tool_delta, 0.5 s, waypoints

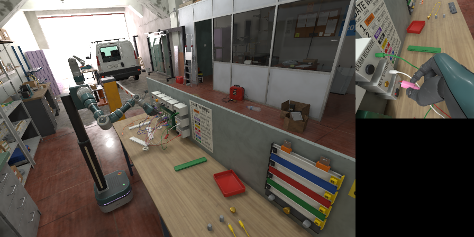R -231 589 1363, 63 70 33, 35 12 -93, 2, tips 16 34 124, 16 58 126, 7 45 63, -10 43 56, -22 42 51. Base. Camera 1763, -5 44 90, 99 11 0

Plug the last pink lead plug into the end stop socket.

R549451563519479493498t502520493i503481493m500500500r500500500l500500500 B500500500
